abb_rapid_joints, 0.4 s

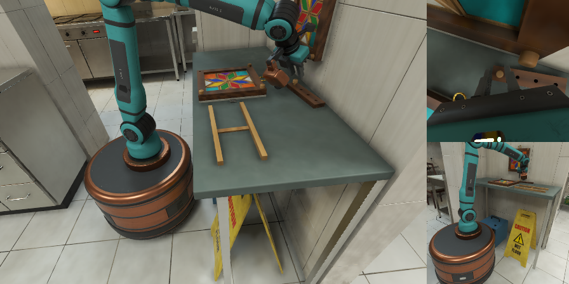R joints 23 6 101 31 56 113, 762 -187 922, 47 27 -84, 50 -87 0, 28. Camera 396 -921 1232, 4 78 -63, 99 -10 -6
MoveAbsJ [22.6,5.8,101.0,31.5,56.1,113.4], vmax, fine, tool0;
g_MoveTo 28.4;

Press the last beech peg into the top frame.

MoveAbsJ [22.7,6.2,102.3,32.1,54.7,112.2], vmax, fine, tool0;
